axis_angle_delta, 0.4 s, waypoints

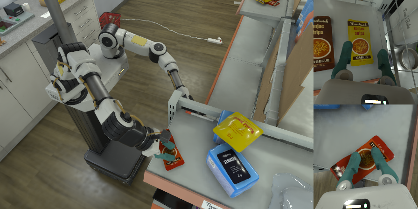R 630 -341 363, 66 26 -70, 38 -93 0, 23. L 707 -28 54, 75 -25 -61, -27 -96 6, 53. Camera 743 -625 961, -30 56 -77, 90 43 -4

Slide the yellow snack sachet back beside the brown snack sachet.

right position: -1.2 -0.3 -0.1; rotation: 0.06 0.06 1.00 6.6; gripper: 2.3
left position: -7.2 0.1 6.5; rotation: -0.95 0.11 0.29 15.5; gripper: 5.6
